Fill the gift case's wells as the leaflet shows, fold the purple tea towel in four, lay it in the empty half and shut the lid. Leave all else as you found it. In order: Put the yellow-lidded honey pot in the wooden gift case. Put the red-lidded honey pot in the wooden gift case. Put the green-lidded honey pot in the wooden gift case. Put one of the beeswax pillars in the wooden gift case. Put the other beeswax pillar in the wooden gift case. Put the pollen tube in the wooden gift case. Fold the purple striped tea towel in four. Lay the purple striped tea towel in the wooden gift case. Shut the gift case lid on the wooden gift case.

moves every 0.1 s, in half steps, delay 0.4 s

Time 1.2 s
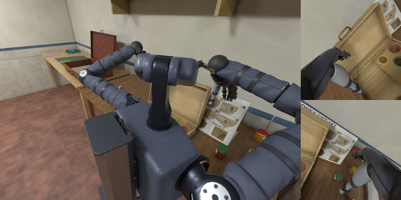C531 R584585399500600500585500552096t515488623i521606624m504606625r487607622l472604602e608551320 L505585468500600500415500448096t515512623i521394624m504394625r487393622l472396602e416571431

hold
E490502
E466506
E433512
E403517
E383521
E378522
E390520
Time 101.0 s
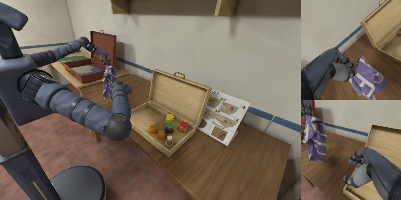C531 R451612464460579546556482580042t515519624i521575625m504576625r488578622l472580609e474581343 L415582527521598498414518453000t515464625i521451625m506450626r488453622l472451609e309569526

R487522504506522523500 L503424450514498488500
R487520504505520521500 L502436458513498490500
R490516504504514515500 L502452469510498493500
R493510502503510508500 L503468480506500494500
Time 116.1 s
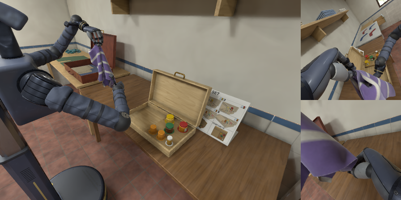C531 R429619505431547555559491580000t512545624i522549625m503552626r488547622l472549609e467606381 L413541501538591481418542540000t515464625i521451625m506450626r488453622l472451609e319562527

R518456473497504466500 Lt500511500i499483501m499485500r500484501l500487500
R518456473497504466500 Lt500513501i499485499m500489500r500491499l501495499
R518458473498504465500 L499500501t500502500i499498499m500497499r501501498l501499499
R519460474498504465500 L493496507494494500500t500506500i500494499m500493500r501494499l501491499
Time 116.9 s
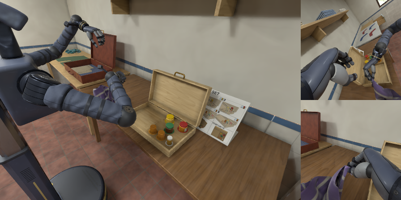C531 R439601493469576557552464577000t512547624i523550626m503552626r488547622l472549609e475593375 L412541501538591481418542540025t515473624i521433625m504433625r487434622l472435609e318561527

R476408516498504473500 L459486533476472502500
R466404526498502479500 L461492532475474503500
R461406532498502484500 L462500530475474500500
R462406533498502487500e486432584 L466522526476472502500
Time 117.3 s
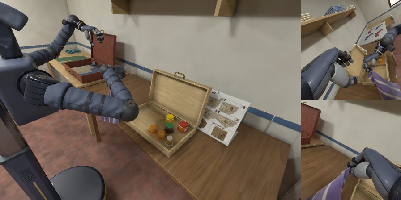C531 R443590488492583555543453577000t512547624i523550626m503552626r488547622l472549609e478585376 L407538505540589476414545524044t515482624i521423625m504424625r487423622l472421609e311562527

R461406532498500487500e481424574 L472548523476472502500
R461408532500500489500 L476574519476474502500
R461410532500502489500 L478596514476474502500
R464416529500502489500 L480606514476474502500
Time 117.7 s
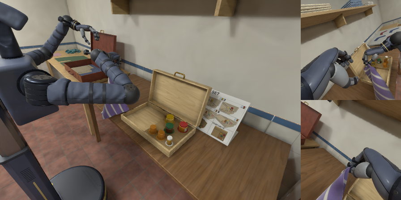C531 R438572492506583555537447577000t512547624i523550626m503552626r488547622l472549609e477573393 L400536511544584469411546500045t515483624i521423625m504423625r488422622l472421609e299563526

R471426525500502489500 L480606514476474502500
R480446517500500492500 L480606514475472503500
R487466510500500494500 L482606513475472503500
R494482503 L483606512476474502500
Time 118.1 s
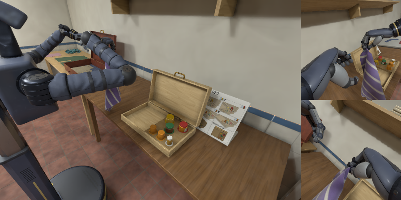C531 R429548500515583554532445577000t512547623i523550626m503552626r488547622l472549609e472556409 L393552516551578463415542469045t515483624i521423625m504423625r488422622l472421609e281569520

L482608513476474502500
L482608516477472503500
L482608513477472503500
L482606513476472502500
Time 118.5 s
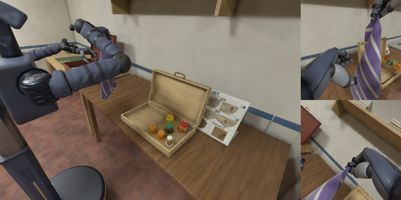C531 R424536504521582553529443577000t512547623i523550626m503552626r488547622l472549609e466547417 L389575519558571460423532444045t515483624i521423625m504423625r488422622l472421609e266570511

R500500500 L480604512476472502500
L480598512477476503500
L486586512480478503500
L490564510484482502500e501532496
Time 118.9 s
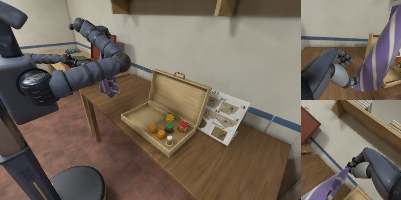C531 R423535505521582553529443577000t512547623i523550626m503552626r488547622l472549609e466546417 L385599522566564461437519425045t515483624i521423625m504423625r488422622l472421609e260570507

Re501498496 L492542506492488500500
L496518501497494500500
hold
hold
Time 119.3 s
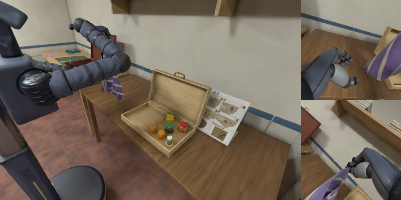C531 R423535505521582553529443577000t512547623i523550626m503552626r488547622l472549609e466546417 L382619525571559463450506414045t515483624i521423625m504423625r488422622l472421609e259576505

hold
hold
hold
L500500500
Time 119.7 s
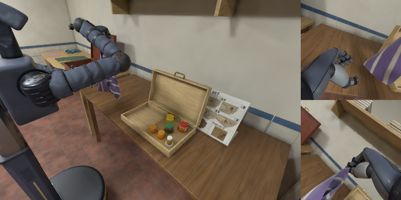C531 R423535505521582553529443577000t512547623i523550626m503552626r488547622l472549609e466546417 L381626526574557465457500410045t515483624i521423625m504423625r488422622l472421609e259579504

hold
hold
hold
hold
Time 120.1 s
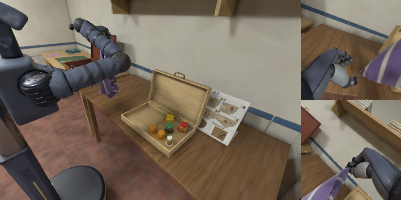C531 R423535505521582553529443577000t512547623i523550626m503552626r488547622l472549609e466546417 L381626526574557465457500410045t515483624i521423625m504423625r488422622l472421609e259579504

hold
hold
hold
hold
